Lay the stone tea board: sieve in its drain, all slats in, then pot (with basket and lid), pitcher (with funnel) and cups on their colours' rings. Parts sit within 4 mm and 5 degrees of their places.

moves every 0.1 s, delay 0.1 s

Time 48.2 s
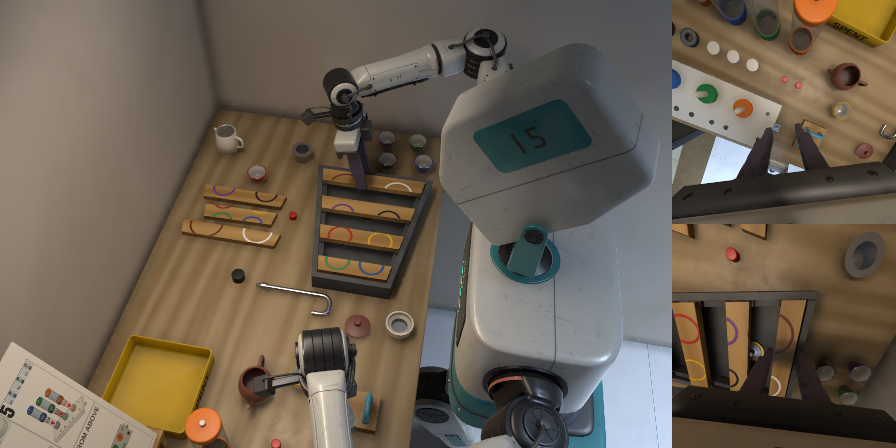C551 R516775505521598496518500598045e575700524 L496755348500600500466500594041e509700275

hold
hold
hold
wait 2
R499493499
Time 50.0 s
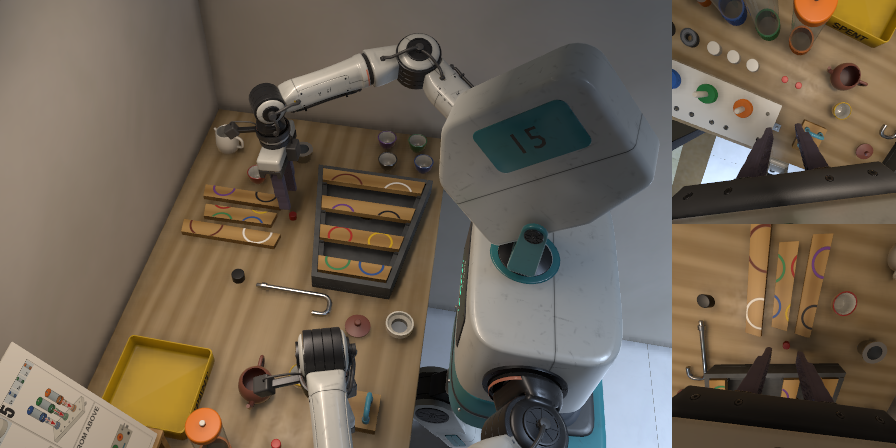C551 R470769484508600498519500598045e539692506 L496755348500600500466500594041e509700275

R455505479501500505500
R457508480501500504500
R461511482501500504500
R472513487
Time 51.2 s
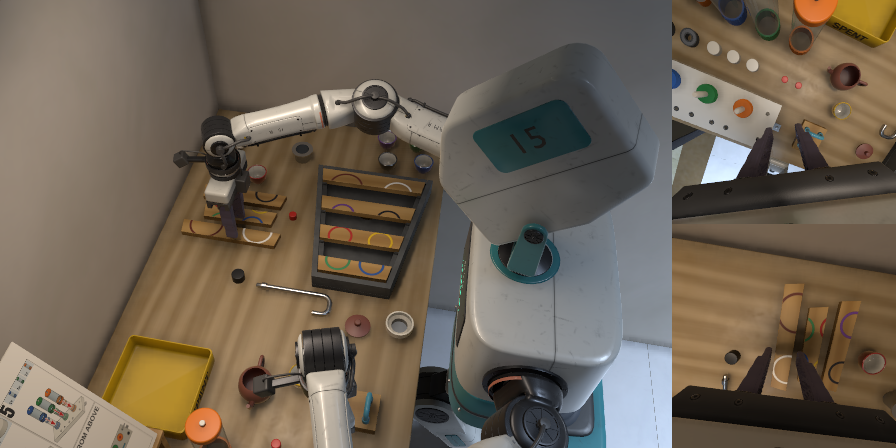C551 R444776472500600500519500598045e518701483 L496755348500600500466500594041e509700275

R501518501
R500519501
R500513500
R500507499
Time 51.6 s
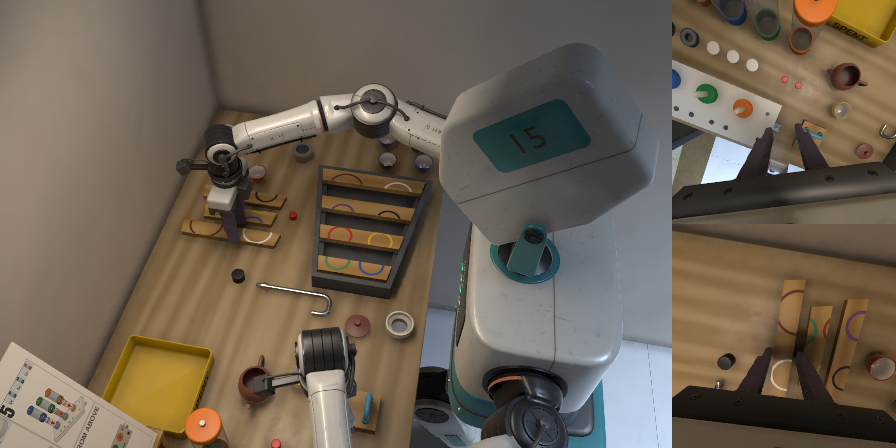C551 R444783472500600500519500598045e518704484 L496755348500600500466500594041e509700275

R500503500
hold
hold
R500500500500500500481
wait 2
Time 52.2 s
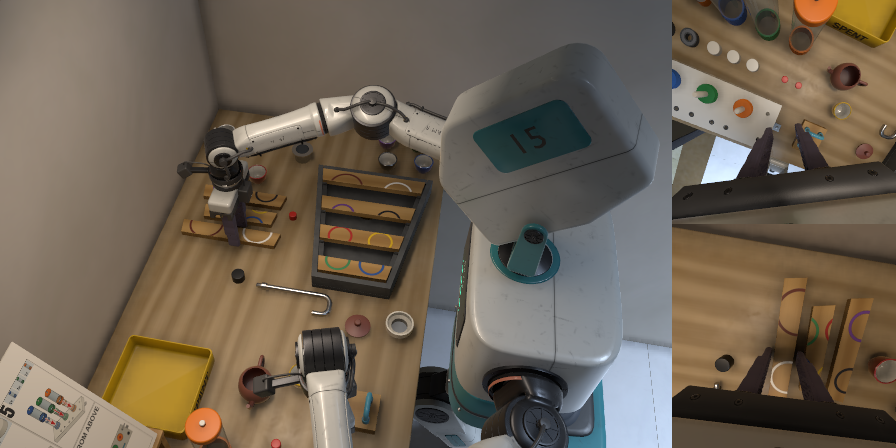C551 R444784472500600500519500598045e518704484 L496755348500600500466500594041e509700275

hold
hold
hold
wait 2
R501491500
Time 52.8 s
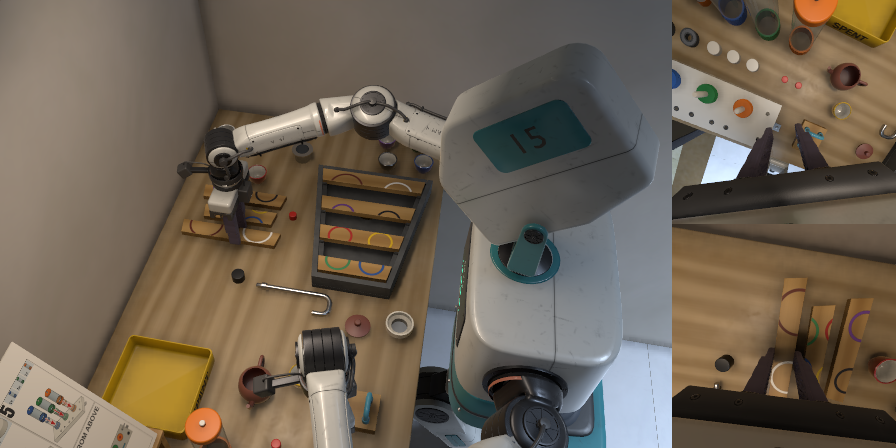C551 R444784472500600500519500598035e518704484 L496755348500600500466500594041e509700275

R503481501
R514471504e513477516
R527468508
R539472511
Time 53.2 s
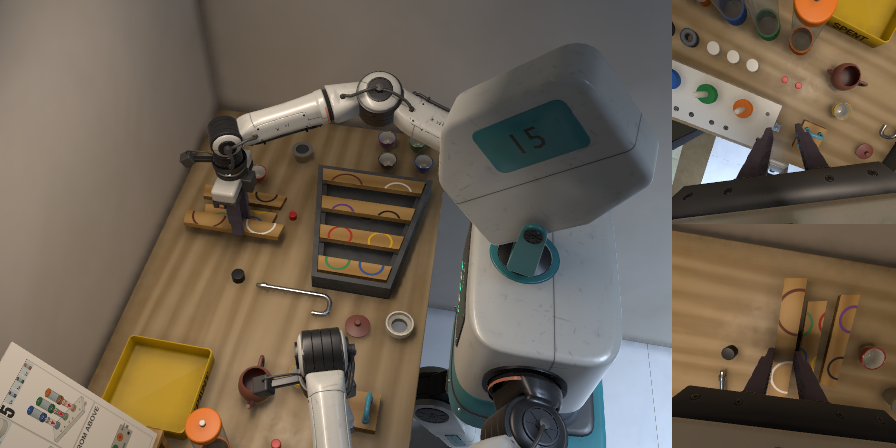C551 R449775473499600500519500598035e521699487 L496755348500600500466500594041e509700275

R547480513
R551487514
R553491515
R553494515e544494530
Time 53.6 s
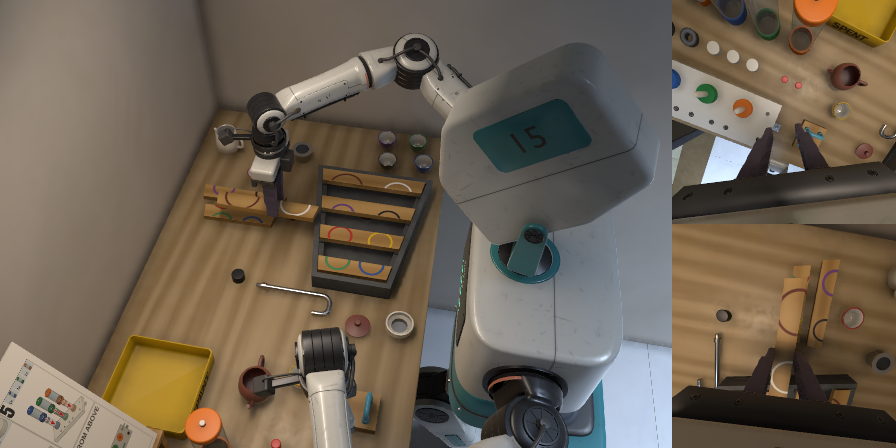C551 R469767479499600500519500598035e537690504 L496755348500600500466500594041e509700275

R553496515
R553498514
R553499515
R553501515
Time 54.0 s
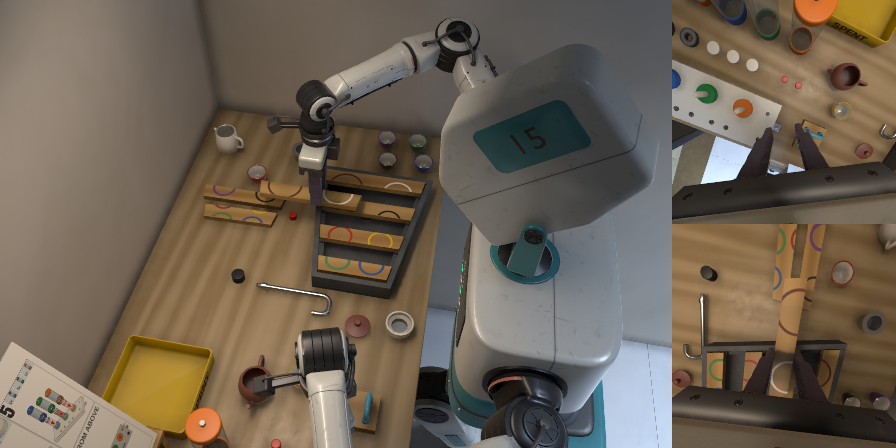C551 R493765485499600500519500598035e558690517 L496755348500600500466500594041e509701275

R552502515
R551505515
R548508513
R535511510
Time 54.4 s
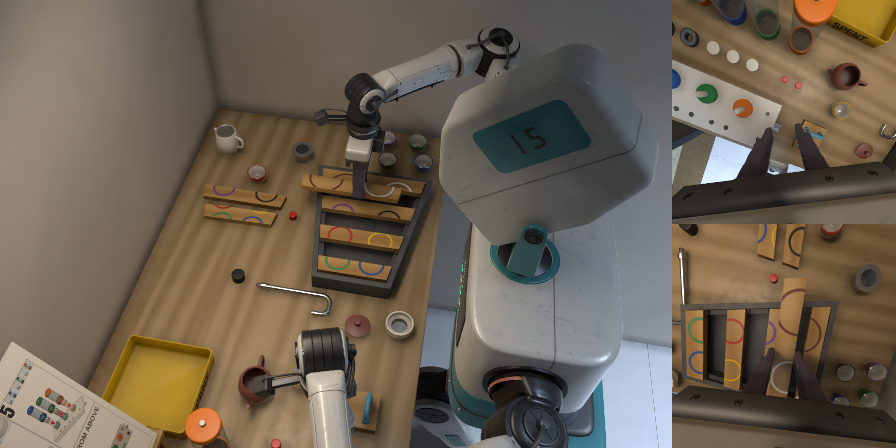C551 R515767491499600500519501598035e580700524 L496755348500600500466500594041e509701275

R521512507
R510509504
R504504501
hold
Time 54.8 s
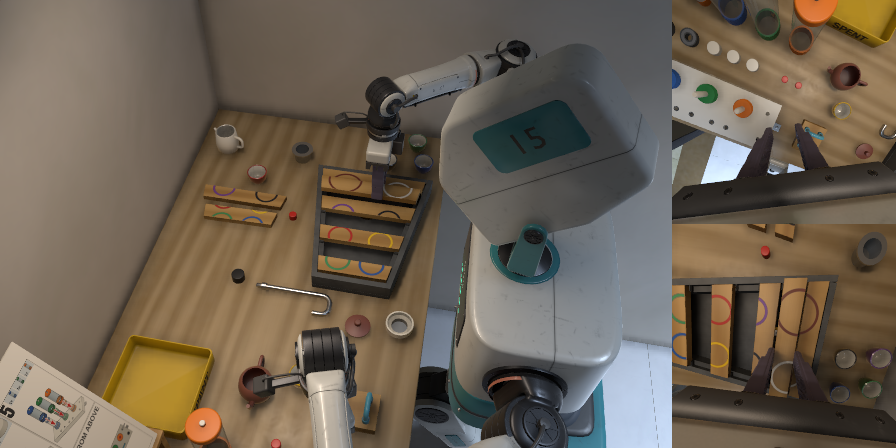C551 R523771493500600500519500598035e591708525 L496755348500600500466500594041e509701275

hold
R500500501
hold
hold
hold
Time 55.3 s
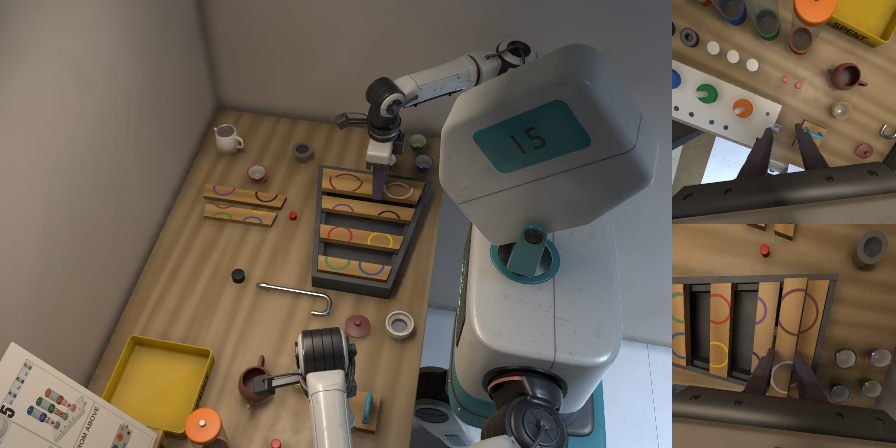C551 R524771493500600500519500598035e592709525 L496755348500600500466500594041e509701275

R500503500
R501507500
R501508500
R500506499
R500504499
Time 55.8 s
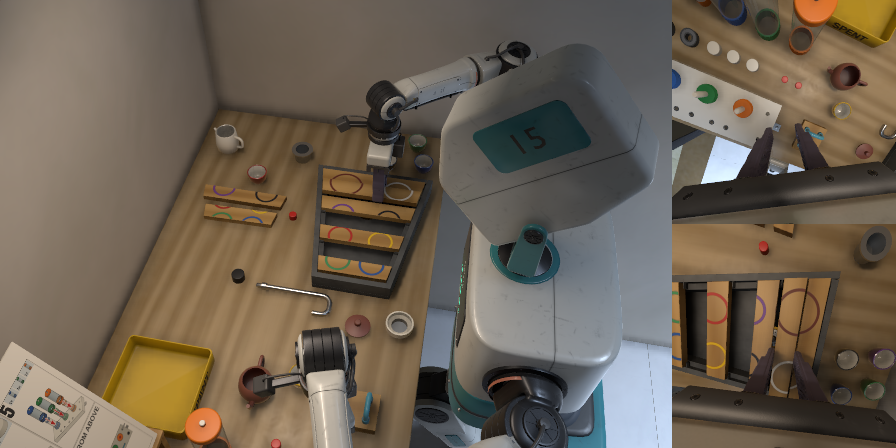C551 R524773493500600500519500598035e592709525 L496755348500600500466500594041e509701275

R500502500501500500510
R500500501500500500506
hold
hold
